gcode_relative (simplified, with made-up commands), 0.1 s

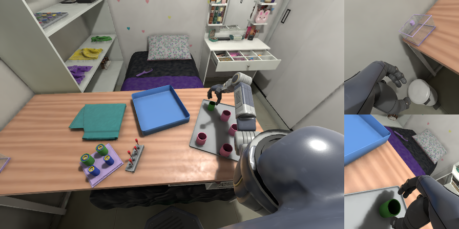R 552 -548 86, 0 0 -100, 100 0 0, 51, tips 15 14 125, 24 80 125, 6 80 125, -10 40 66, -22 39 60. L 342 494 167, 0 0 -100, -61 -80 0, 29, tips 14 -25 124, 24 -69 125, 6 -69 125, -10 -40 66, -21 -39 60. Base. Head -26 49. Camera 103 -35 664, 59 -29 -75, -44 -90 0

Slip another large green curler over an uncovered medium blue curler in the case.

T1 G91 G1 X0.1 Y0.1 Z-3.9 A0.0 B0.0 C0.0 S50.8
T2 G91 G1 X0.0 Y0.0 Z0.0 A0.0 B0.0 C0.0 S29.1
